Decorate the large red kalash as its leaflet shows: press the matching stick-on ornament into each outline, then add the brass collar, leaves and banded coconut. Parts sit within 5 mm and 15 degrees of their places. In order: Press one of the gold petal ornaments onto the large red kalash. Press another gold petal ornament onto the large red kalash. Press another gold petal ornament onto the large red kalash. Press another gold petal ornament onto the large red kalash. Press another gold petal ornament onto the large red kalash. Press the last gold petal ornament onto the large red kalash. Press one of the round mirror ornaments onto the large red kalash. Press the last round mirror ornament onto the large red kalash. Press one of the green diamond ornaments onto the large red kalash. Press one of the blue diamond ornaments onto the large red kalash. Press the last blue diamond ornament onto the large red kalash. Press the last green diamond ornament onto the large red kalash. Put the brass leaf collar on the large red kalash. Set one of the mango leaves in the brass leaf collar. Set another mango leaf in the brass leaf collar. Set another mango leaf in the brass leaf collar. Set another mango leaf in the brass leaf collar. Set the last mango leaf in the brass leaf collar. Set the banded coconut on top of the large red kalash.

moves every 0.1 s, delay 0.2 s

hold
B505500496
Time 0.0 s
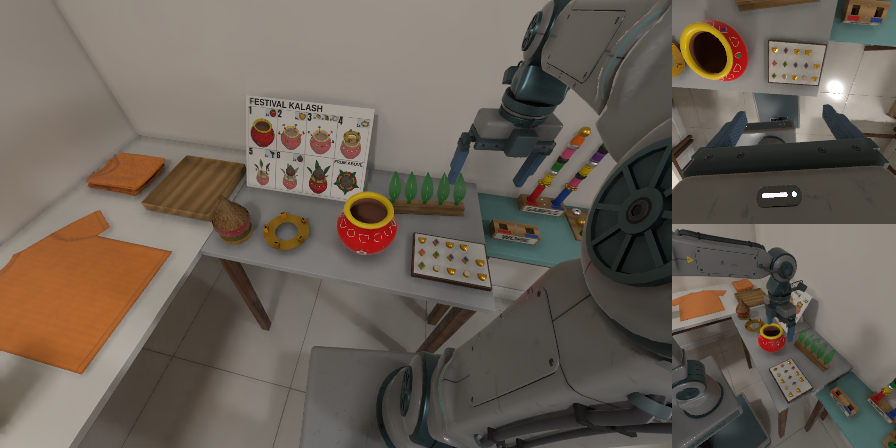C550 R568584345500600501600500494110e539519262

B516500489
B527500481
B529499479
B519500485
hold
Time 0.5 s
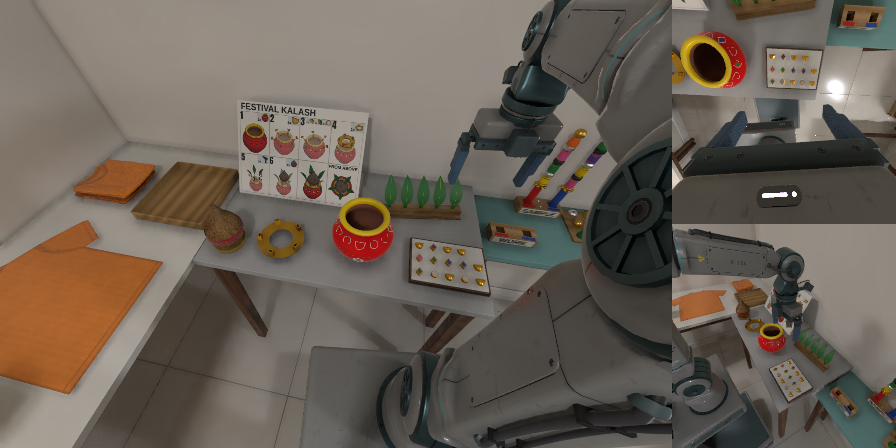C550 R568585345500600501600500494110e539519260

hold
hold
hold
hold
hold
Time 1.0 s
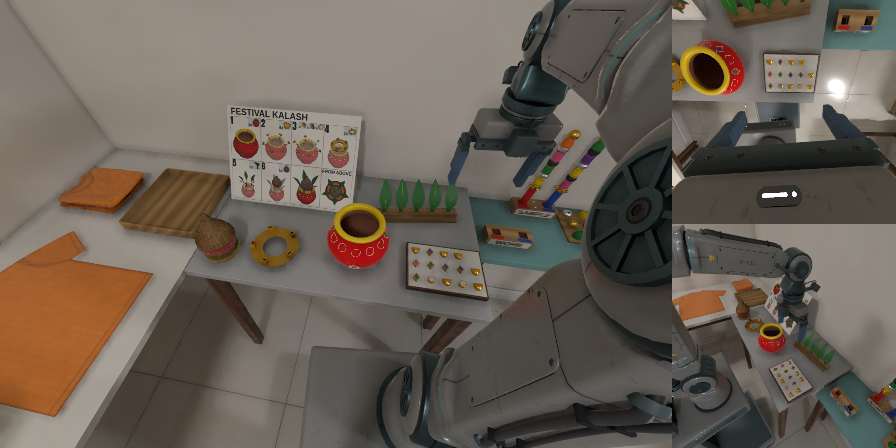C550 R568584345500600500600500494110e539519262

R502509506498500500500
R505519512495501501500
R509531519490503502500
R512538523485504502460
R512543526482504502460
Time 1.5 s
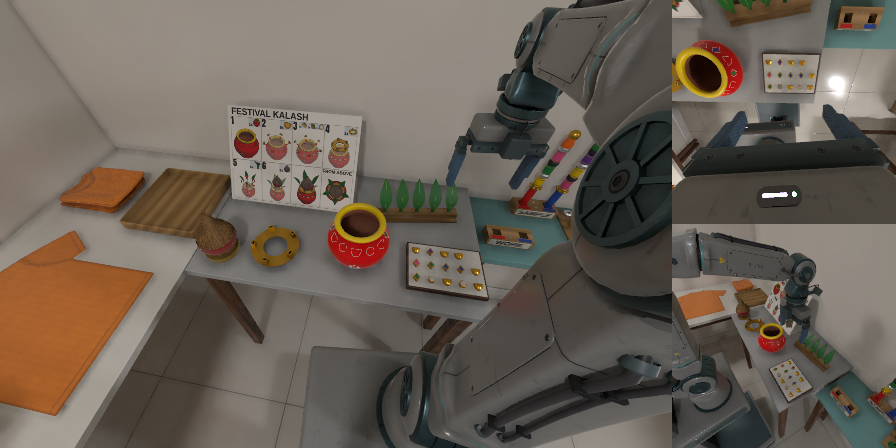C550 R570591349499600494600501492110e542519271

R512544527482504502460
R512543525483504502460
R511540523484504502500
R508533519488503501500
R505524513493502500500
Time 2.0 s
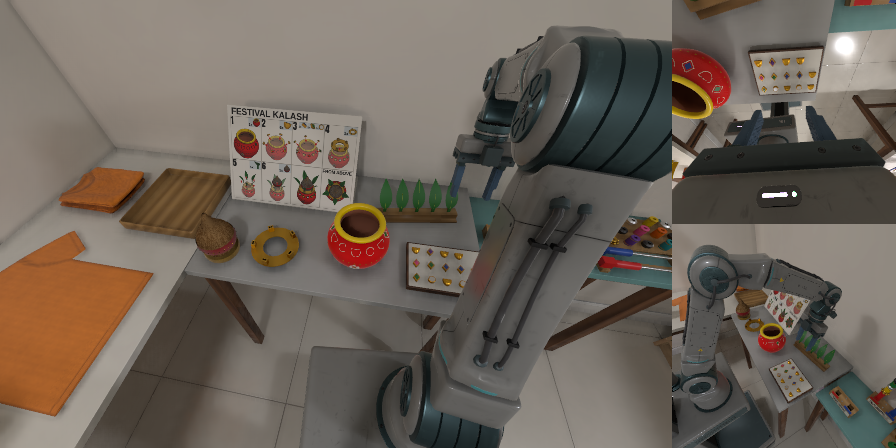C550 R576612362494593464599501485032e551530305

R503512505
R501504502500500500500
hold
hold
hold
hold
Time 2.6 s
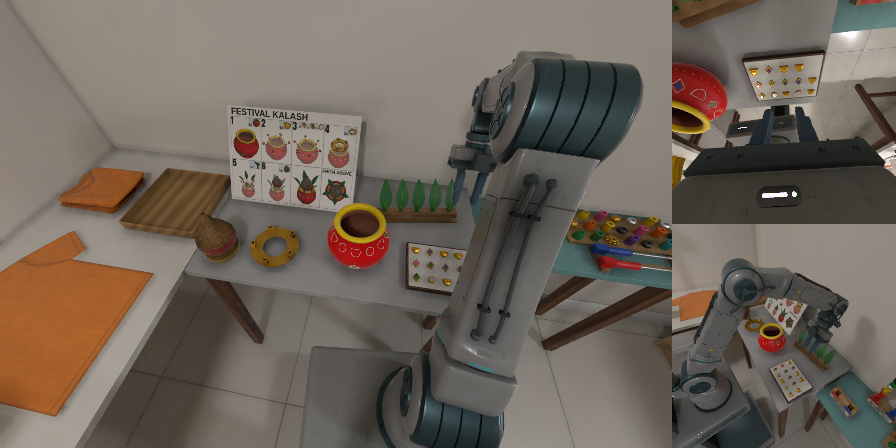C550 R577619366493591458599500483032e553535313

R500504500e500504500
R500511500e500511500
R500519500e500519500
R500525500e500523501
R500528500e501524501
R500525500e501523501
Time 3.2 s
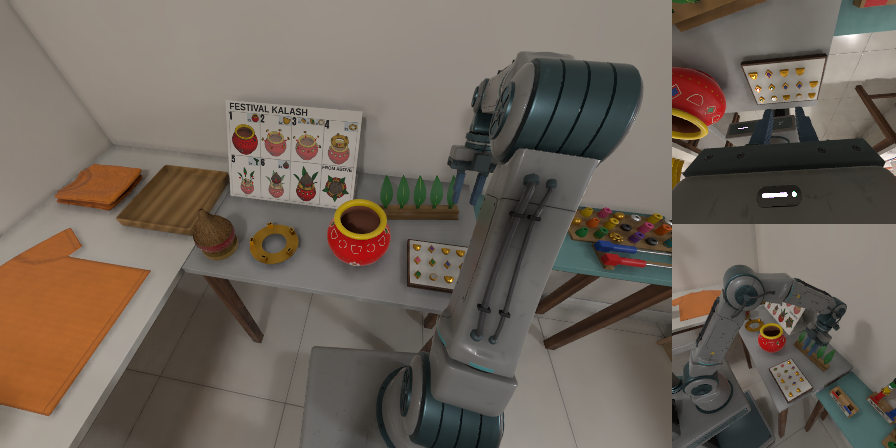C550 R577619366493591458599500483032e553535313

R500523500e500522500
R501521500e500522500
R500522500e500522500
R500522500e500522500
R500522500e500522500
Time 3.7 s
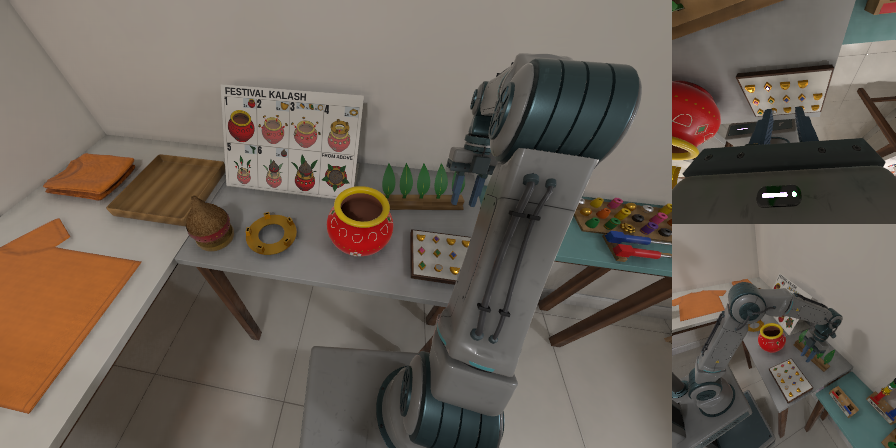C550 R577620366493591458599500483032e554535313

R500521500e500522500
R500517500e500521498
R500510500e499516498
hold
hold
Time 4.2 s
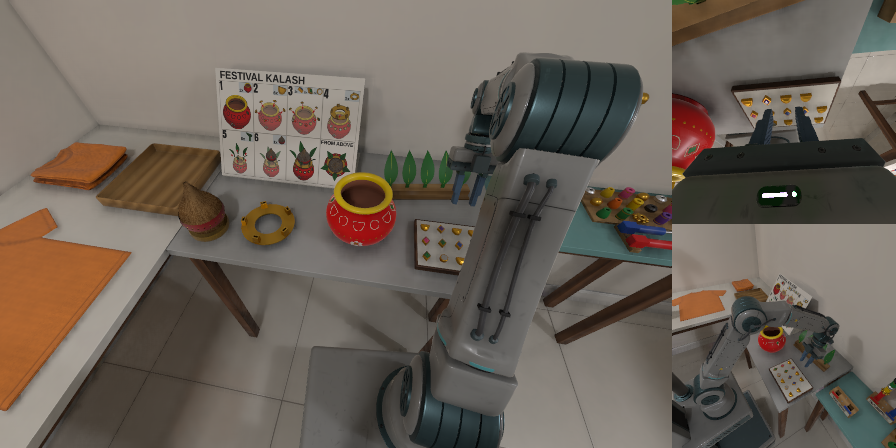C550 R577619366493591458599500483032e553535313

hold
hold
hold
R500510493
R499520486
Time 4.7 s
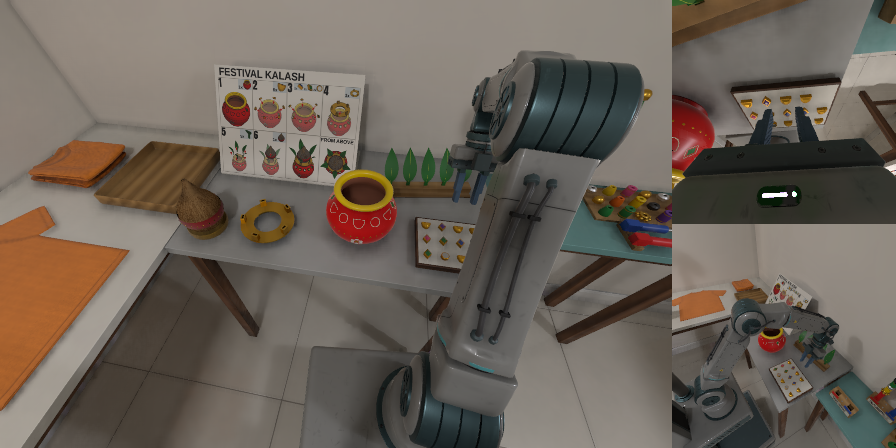C550 R577618366493591458599500483032e553535313

R499527481
R499528481
R499525485499499500500
R499519490
R499511495500500500500
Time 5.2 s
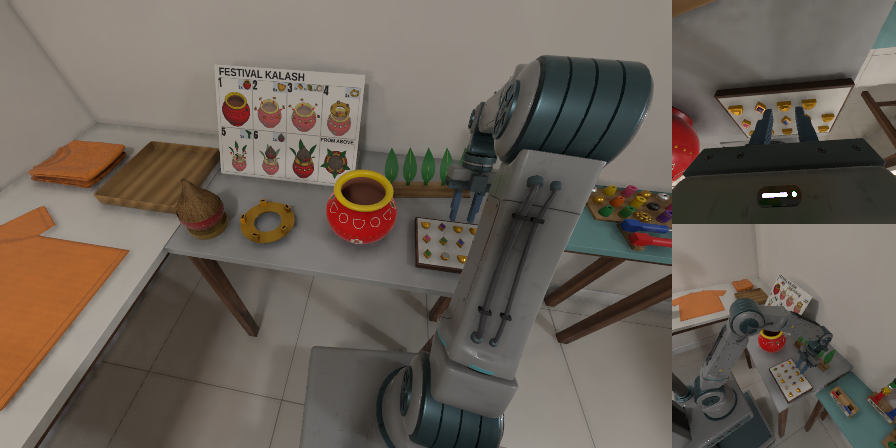C550 R577630358493590458599500483032e553534312

R500504498501500500486
hold
R500500500500500500500
hold
hold
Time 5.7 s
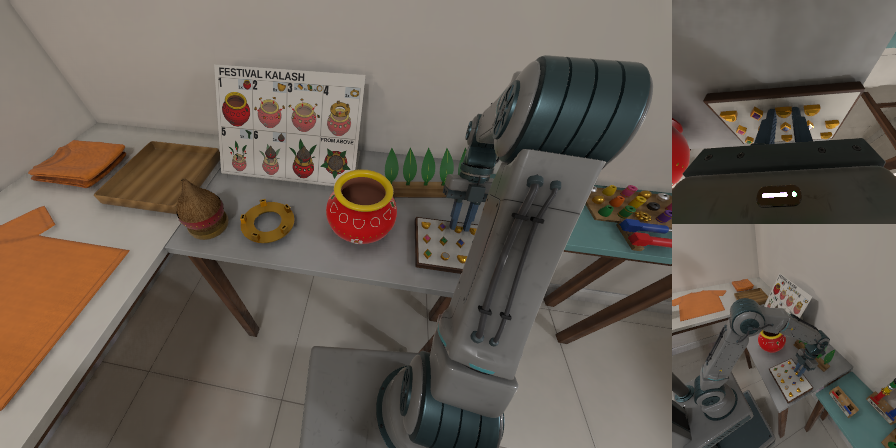C550 R576633356493590458599500484022e554534312

R500500500500500500494
R500498500
R499487500
R496473499502500499500
R486461496508500498500
R474455492513500498500
R462457488518500497500
R455463487520500497500
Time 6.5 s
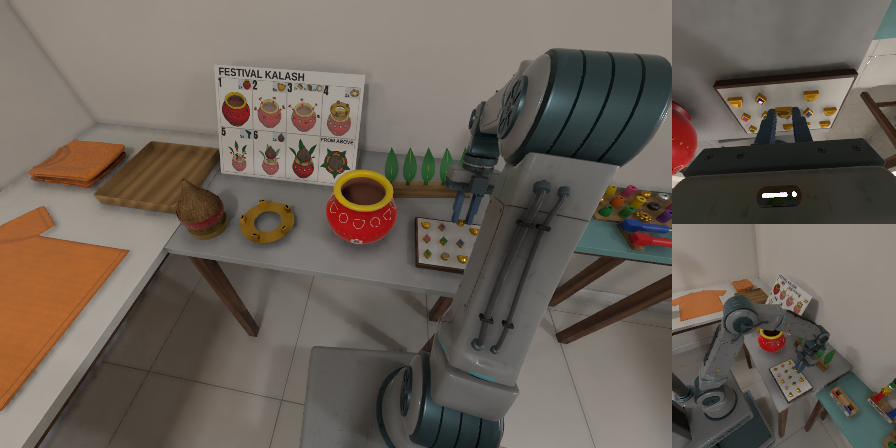C550 R574624356494592462599499483022e551530305

R450469485521500497500
R448473484521500497500
R446477483521500497500
R445480483521500497500
R444483483522500497500
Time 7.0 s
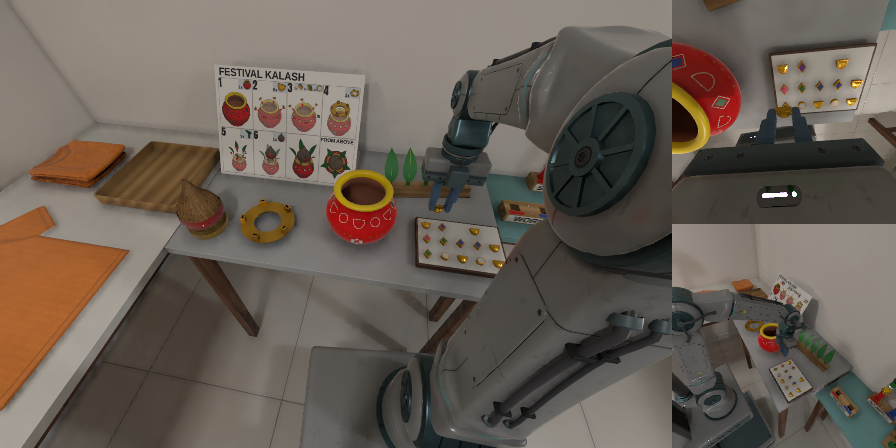C550 R552606349500600495599500483022e540519270

R443486483521500497500
R443490483520500497500
R445494485518500497500
R456502489513499498500
R469508494507499499500
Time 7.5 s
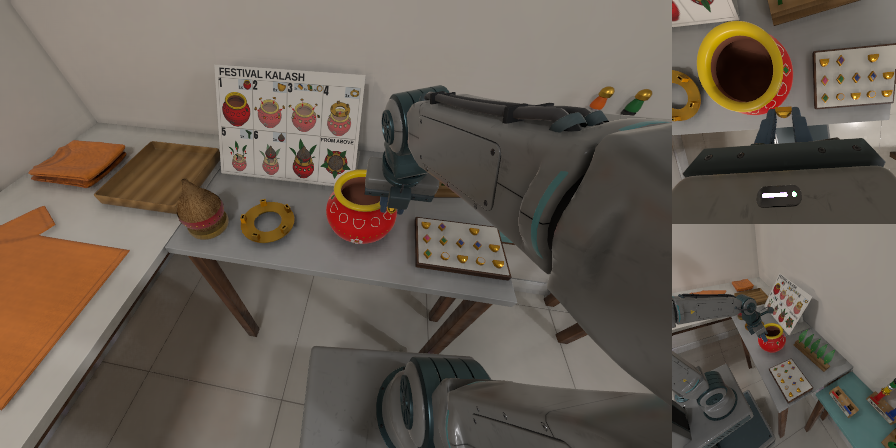C550 R521598340506593535599500483022e535523234

R485508498
R494503499501500501500
hold
hold
hold
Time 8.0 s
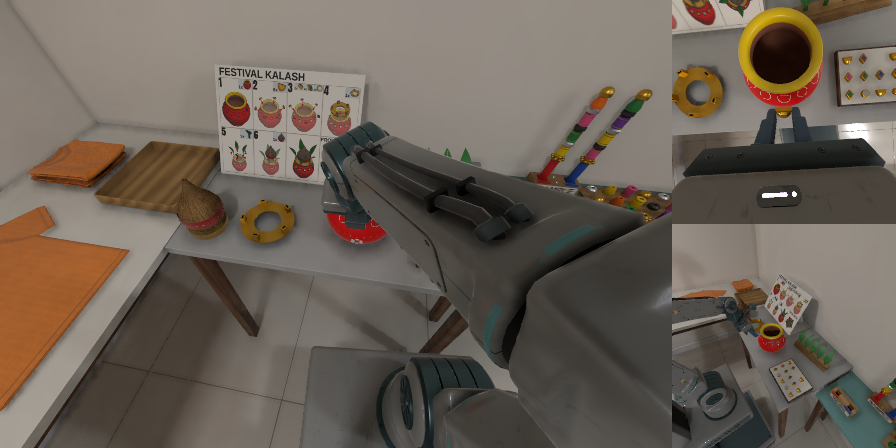C550 R510600337507589544599500484022e533524231

R501509503500500500509
R502518506500501500500
R502525508
R502524508
R502519509
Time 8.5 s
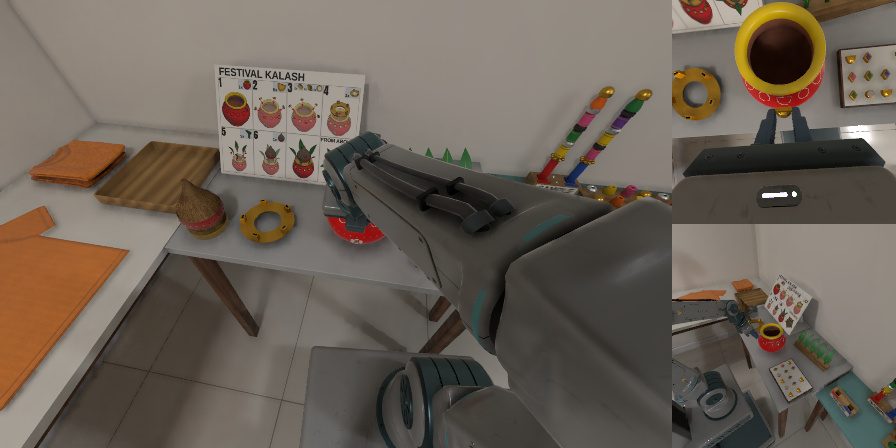C550 R510606339508590544598500483022e533523236

R502512509
R502506507
R501503504
R500501502501500500500
R500501501
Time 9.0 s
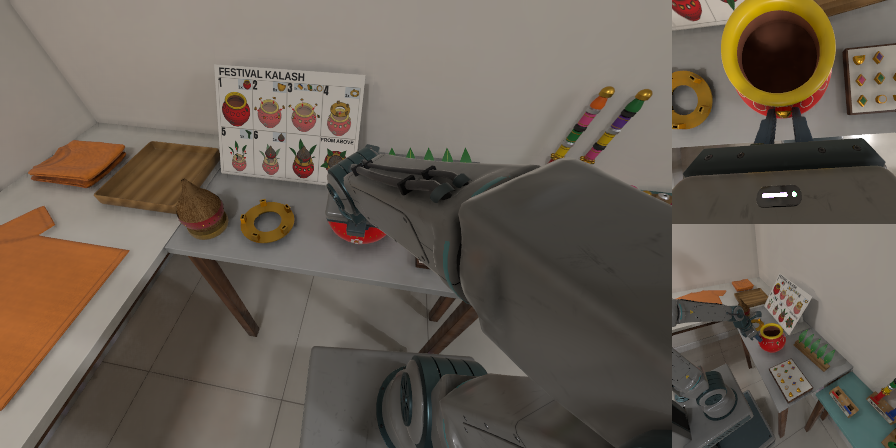C550 R511612343507589544598500483022e532521242

hold
hold
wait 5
R500501501500500500515
R500501502500500500509
hold
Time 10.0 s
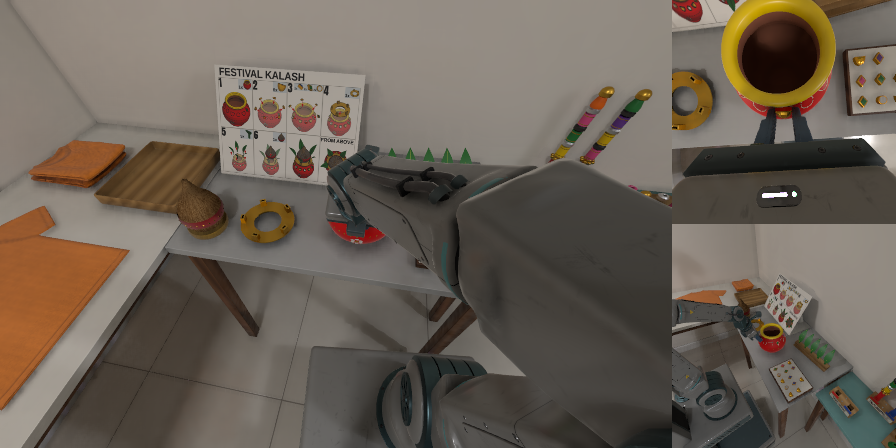C550 R511612343508589545598500483031e532521242

R501500500
R500499498
R499497496
R499494492
R500490489499500500500
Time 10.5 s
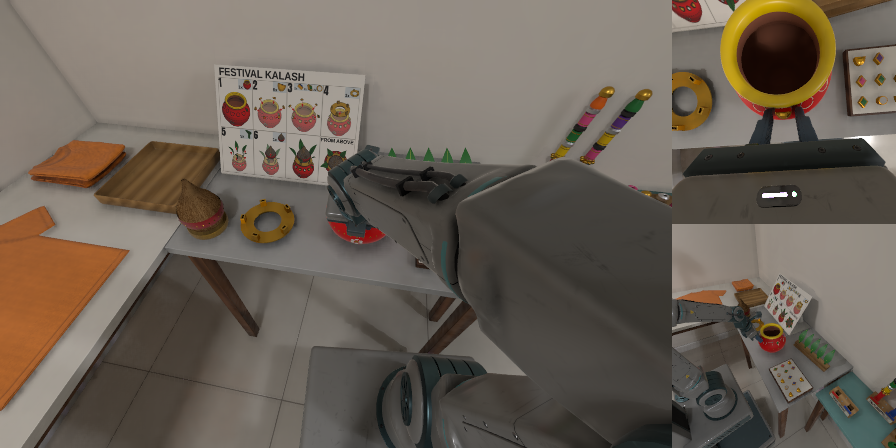C550 R511612342508589545598500483031e532521241

R508481487497500501500
R519474489494500501500
R537478496488500502500
R551489506483500502500
R560500514480500503500
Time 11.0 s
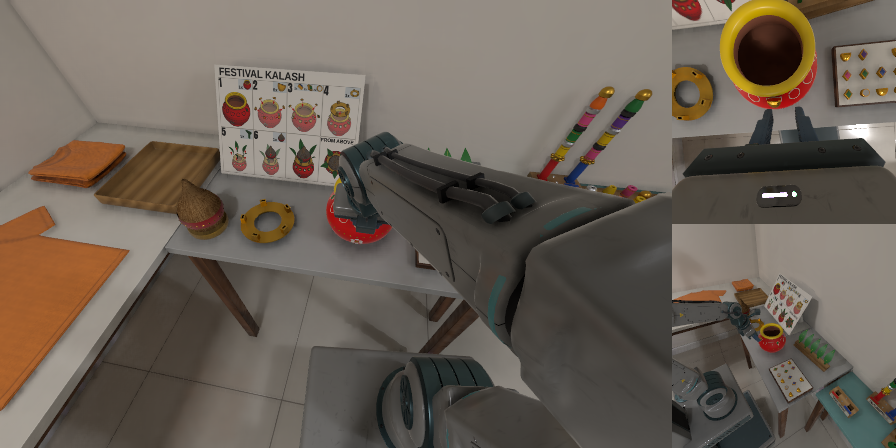C550 R518602338506593538599501483031e535523235

R561505517479500503500
R559510518479500503500
R559513520479500503500
R558515520480500503500
R557516520480500503500
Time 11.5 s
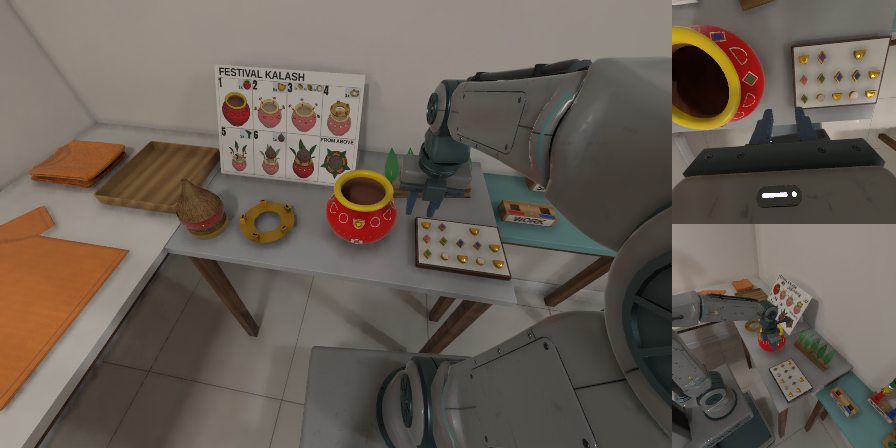C550 R548605346500600503599500483031e539519261

R555518520480500503500
R555519520480500503500
R554522520481500502500
R550524518483500502500
R538525514488500501500
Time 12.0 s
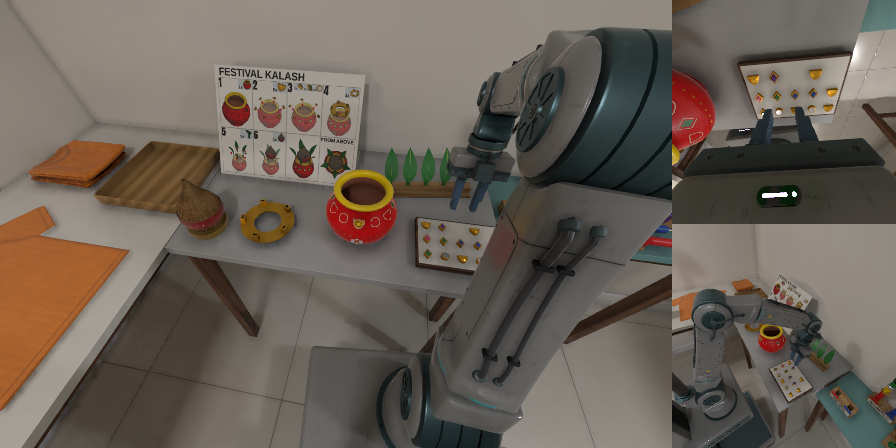C550 R575614356494595468599500483031e549527299

R525522509494500501500
R512513503
hold
hold
hold
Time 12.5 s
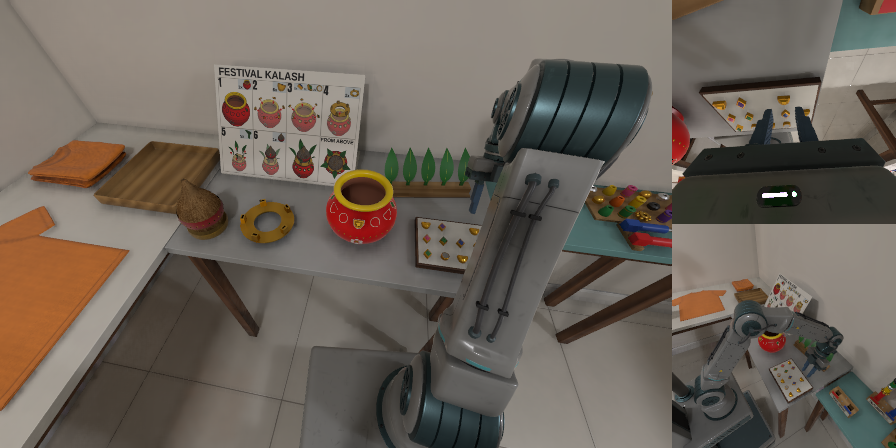C550 R587622360493590457599500483031e555535313

hold
R499512495
R498524489
R498528487
R498522489
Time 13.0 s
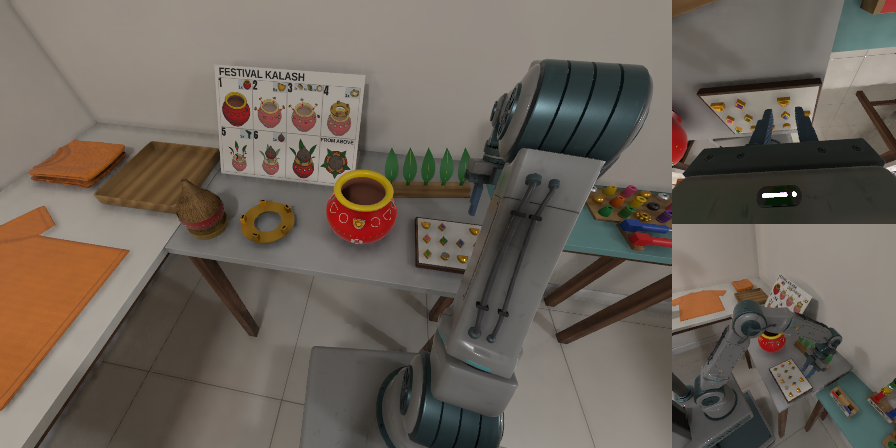C550 R587627358493590458599500483031e555535313

R499513494
R499505497500500499487
hold
hold
R500499500500500500494
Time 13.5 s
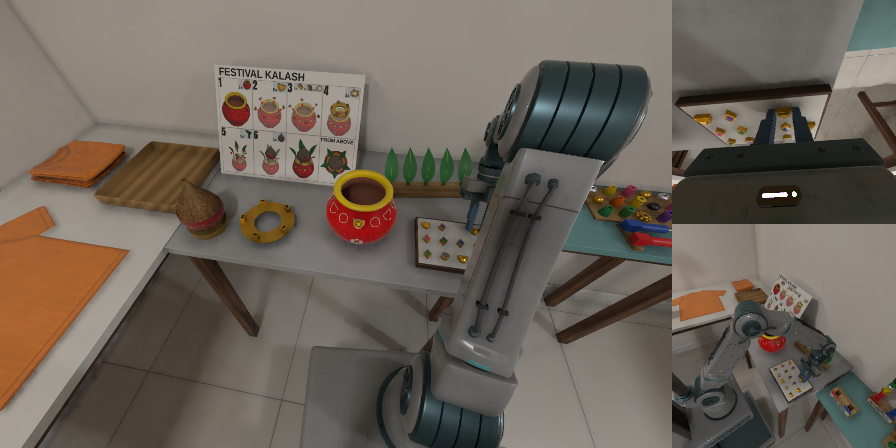C550 R586633355494590458599499483022e555535313

hold
R500500500
R500498500
R498486499501499501500
R493472499504496503500
R478461496512487509500
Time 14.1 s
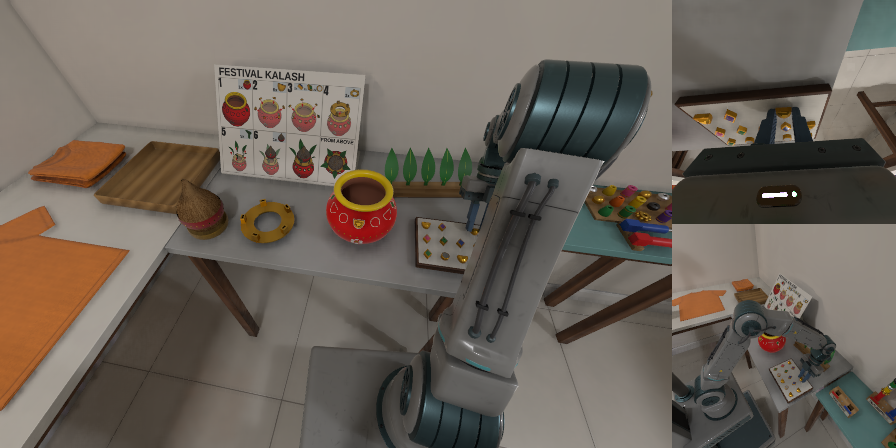C550 R586632355494590458599499483022e555535312

R462457492520478515500
R450457489527472518500
R446461489530469517500
R442465489531468514500
R440468489532468511500
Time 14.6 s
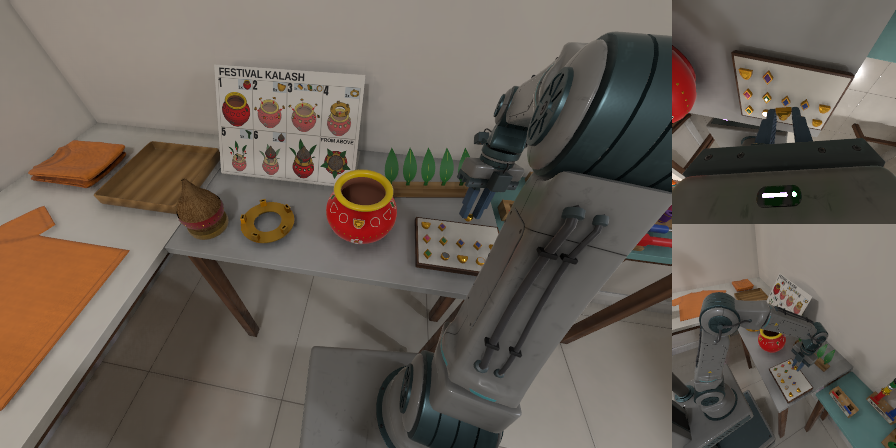C550 R570613352484597483596519518022e547522283

R438472489533469508500
R439477490532472506500
R449489492524480503500
R463500496515488501500
R481505499507494501500
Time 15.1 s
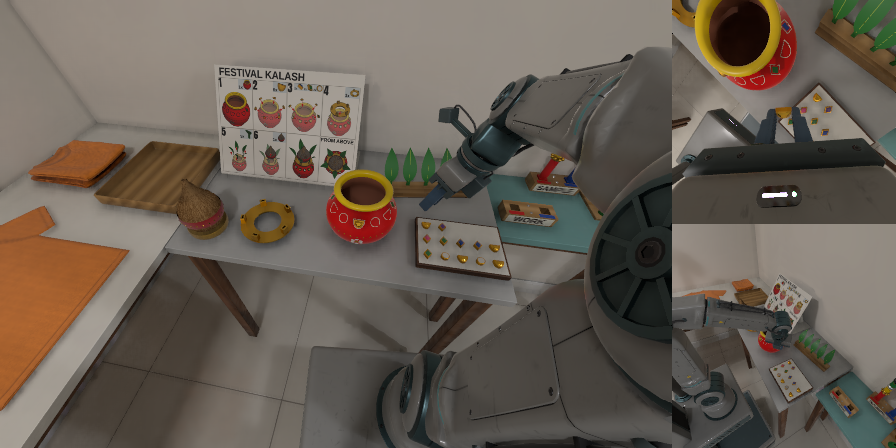C550 R543600347470593521572508569022e536519255

R493502499502498501500
hold
hold
hold
R497509503500500500509
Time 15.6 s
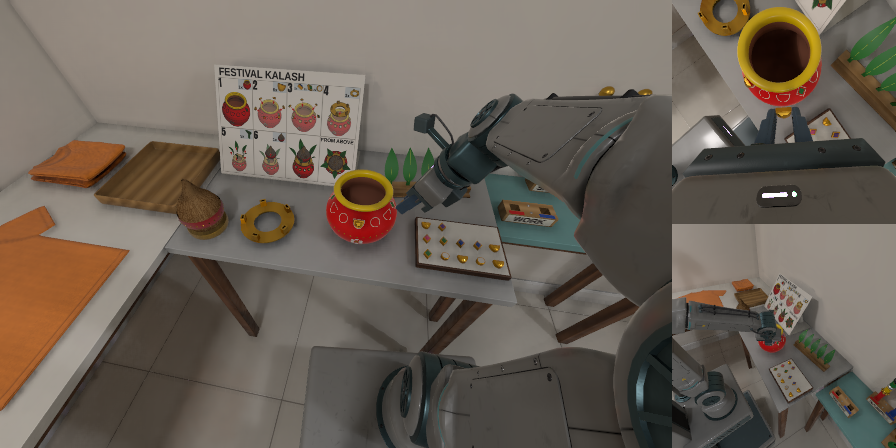C550 R533600345466589529564499577022e535520247

R494518505501500499500
R492524506501499499500
R492523506501499499500
R492519507
R492512506
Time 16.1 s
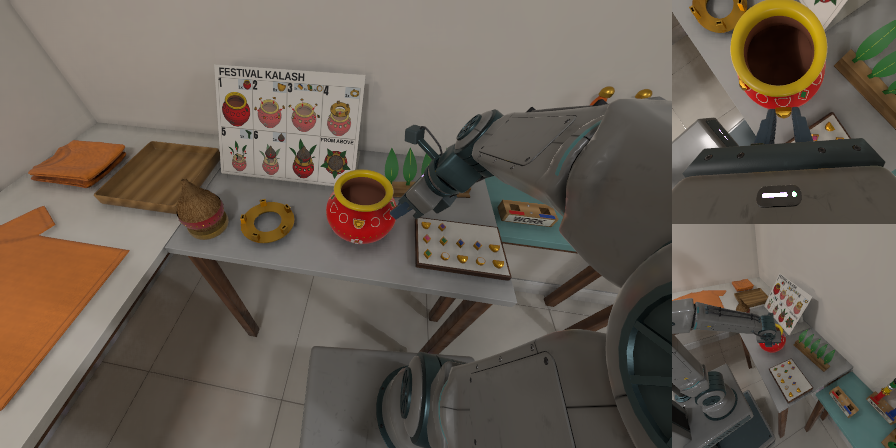C550 R531608348466589530563498577022e536519252

R495507504
R497503502
hold
R499501501
hold
hold
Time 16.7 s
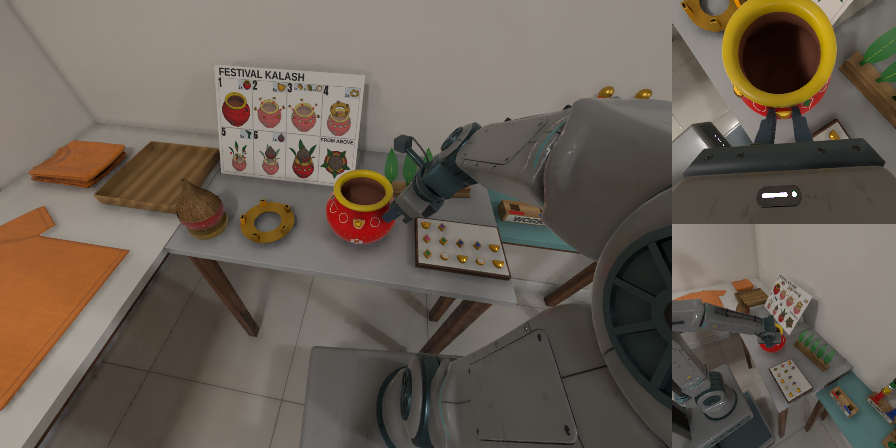C550 R528612349467589530563498577022e536519255

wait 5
R499501502500500500514
R498502502500500500509
hold
R499501501
R501499500
R502498498
R506494495
R510491494498502500500
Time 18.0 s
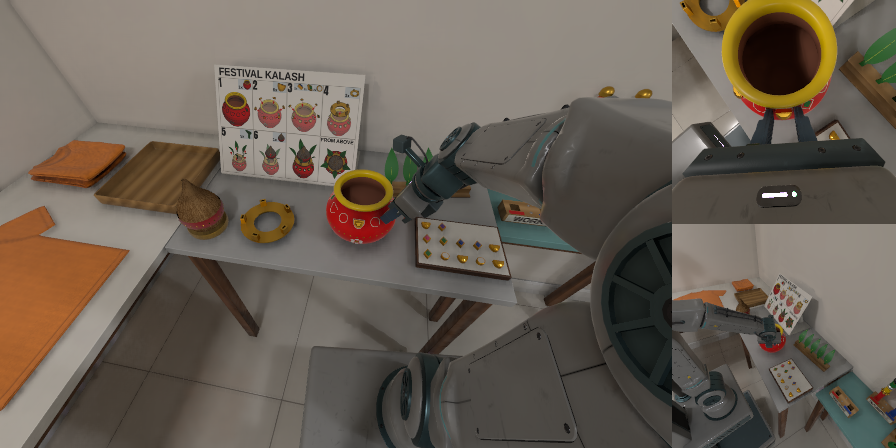C550 R528612349467589530563498577031e536519255

R518490500491508500500
R526492507482515499500
R532500516472524497500
R534508521466530495500
R533514524464534491500
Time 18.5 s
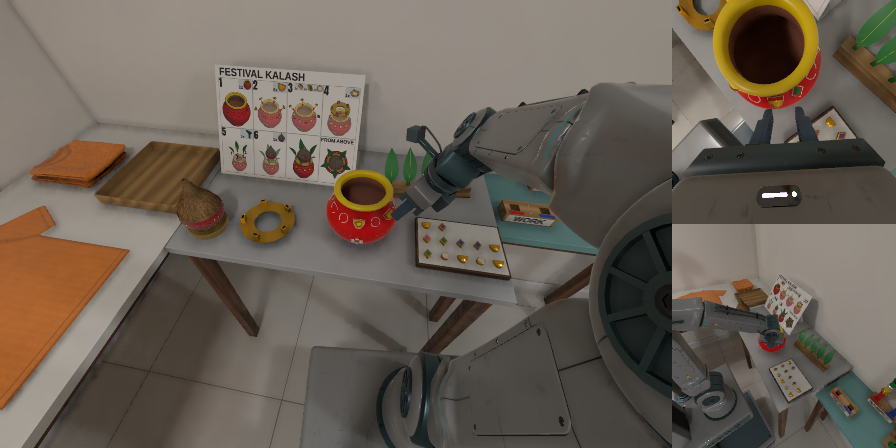C550 R535608349469593523571506570031e537519257

R531517524466535488500
R528519523468534484500
R527521521470532482500
R521522516477525484500
R514521510485516488500
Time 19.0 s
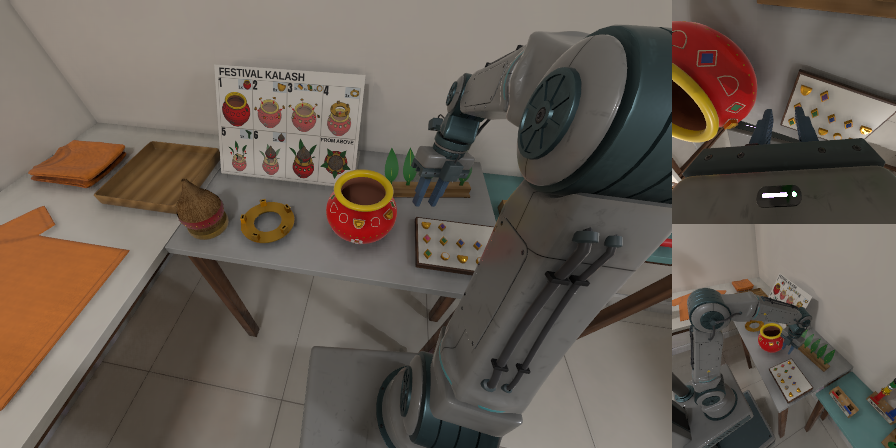C550 R553615361487596474599514505031e547527301

R507514504493508494500
hold
hold
hold
hold
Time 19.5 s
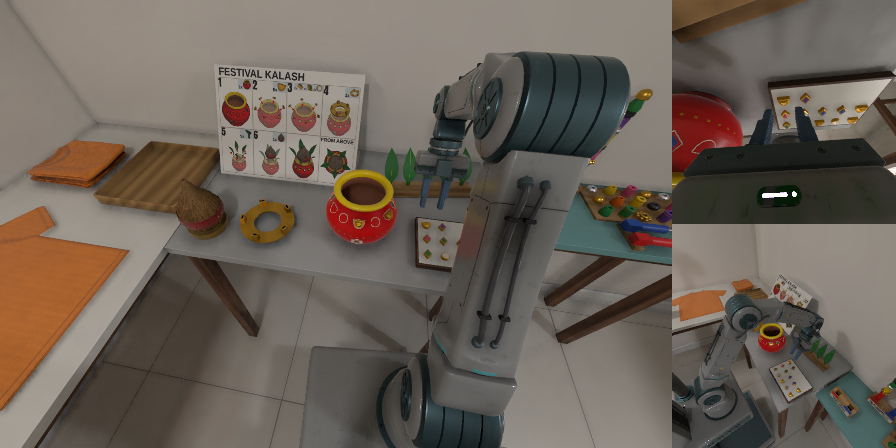C550 R558622365493590458599499483031e548533311

R499512494
R498523489
R497528487
R498523489
R499513493
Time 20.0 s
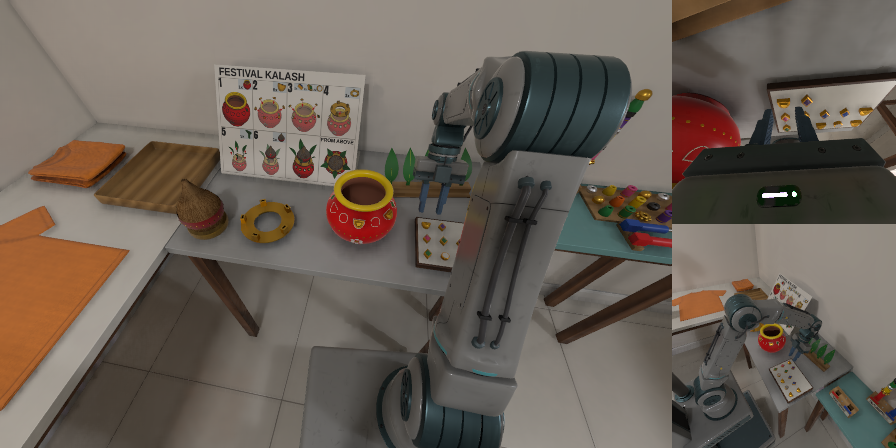C550 R557628362493591458599499483031e548533311

R500505497501500501487
R500500500
R500500500500500500500
R500500500500500500494
R500500500500500500500
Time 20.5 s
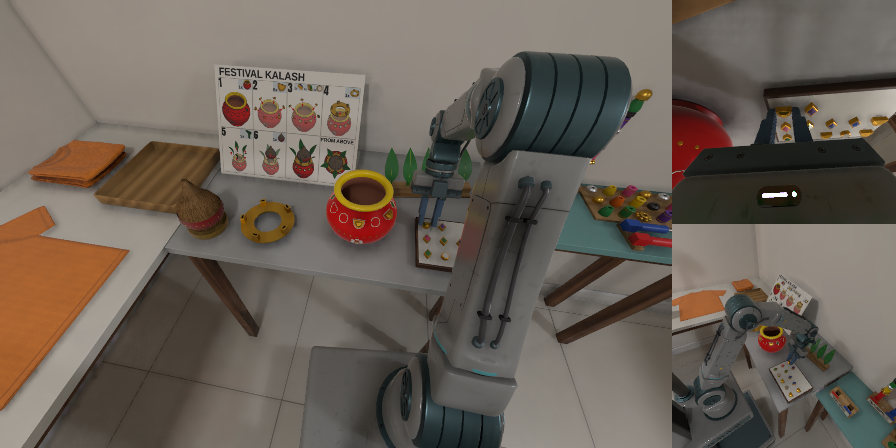C550 R557633360493591459599500483022e548533311

hold
R499498500500499500500
R499488501501497502500
R498476502502492505500
R496471503505480513500
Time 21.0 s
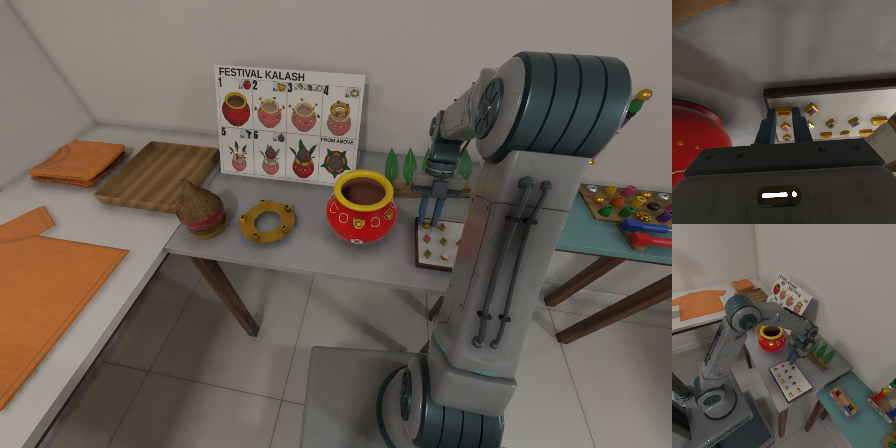C550 R557632360493591459599500484022e548533311

R492474505508469520500
R490477506511462523500
R490477506513461523500
R489477506514460523500
R488478507515460522500
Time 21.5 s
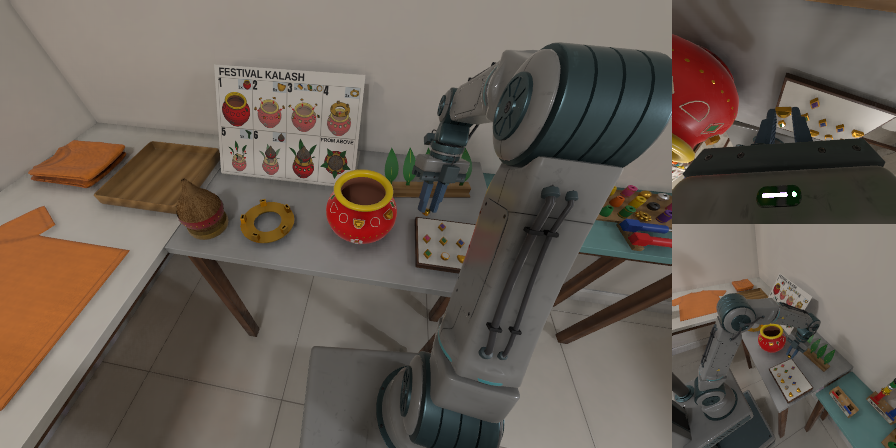C550 R553620362485593465591527531022e550529303

R487479508516459521500
R487478508518460520500
R486479508519460520500
R485479508520460519500
R485480508521460517500
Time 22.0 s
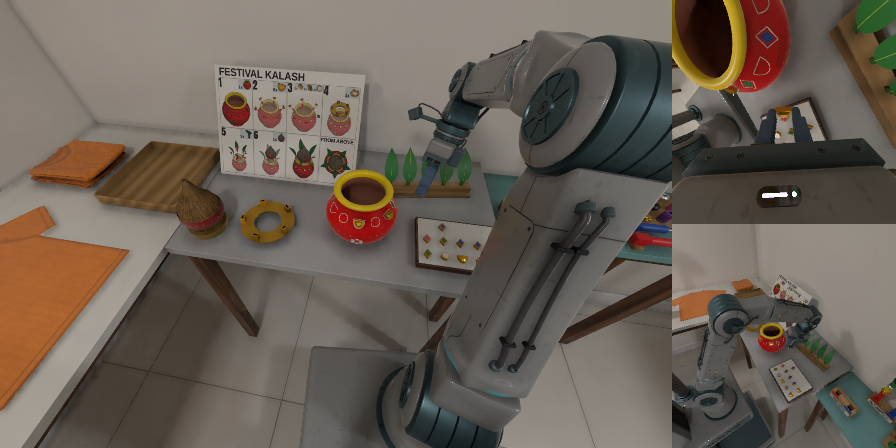C550 R547608366471593476536534587022e553527297

R484481508521463515500
R483488507517470512500
R484494505512479509500
R490499503507489505500
hold
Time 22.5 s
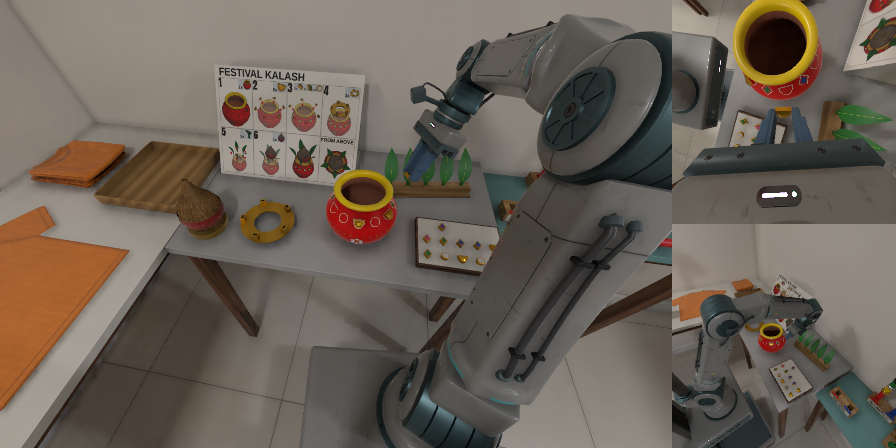C550 R539600370460590484471504596022e554526294

hold
hold
hold
R497508498500500500509
R494518497501499500500
R491524496
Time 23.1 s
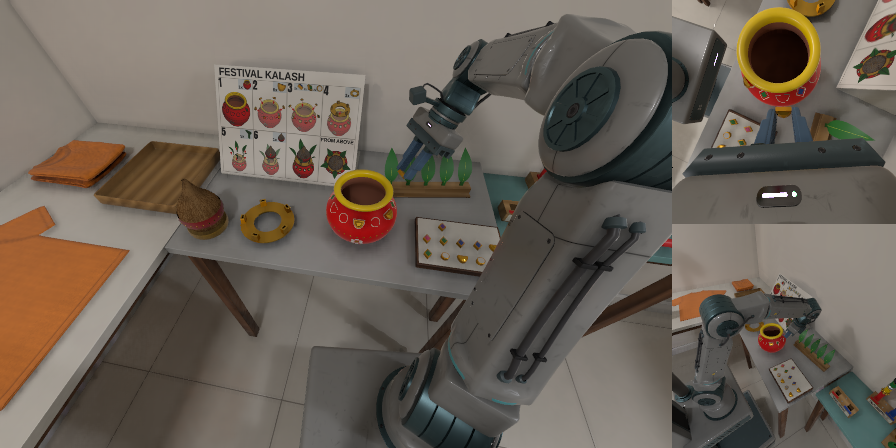C550 R537600370458590486466499594022e554526294

R491524496501499500500
R491518496501499500500
R492512497
R494506498
R496504498
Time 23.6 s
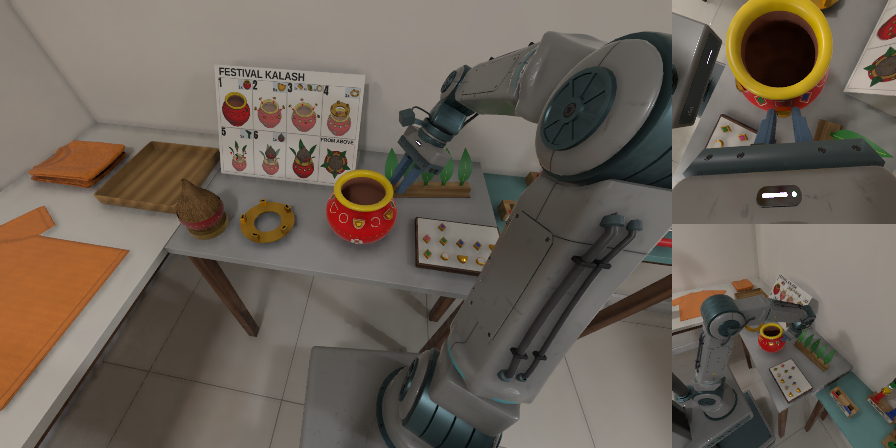C550 R533611368458590486464498593022e553526295

hold
hold
hold
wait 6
R498501499500500500515
R498501499500500500509
